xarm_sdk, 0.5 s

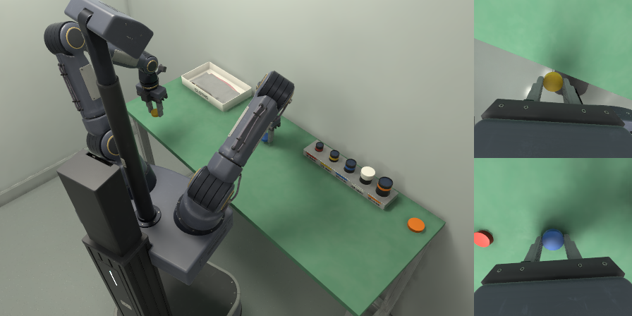R 541 -130 875, 0 0 -100, -30 -95 0, 43. L 350 257 981, 0 1 -100, 0 -100 -1, 38. Base. Camera -549 -680 2002, 59 37 -72, 52 -86 -2
right.set_servo_cartesian([540.7, -130.4, 874.6, 179.9, 0.0, -17.5])
right.set_gripper_position(329)
left.set_servo_cartesian([349.5, 257.1, 981.2, -179.7, -0.1, 0.0])
left.set_gripper_position(294)
base.move(0.0, 0.0, 0.0)

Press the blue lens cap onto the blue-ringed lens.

right.set_servo_cartesian([539.5, -139.8, 927.2, 179.9, 0.0, -17.5])
right.set_gripper_position(252)
left.set_gripper_position(220)
base.move(0.0, -0.2, 0.0)
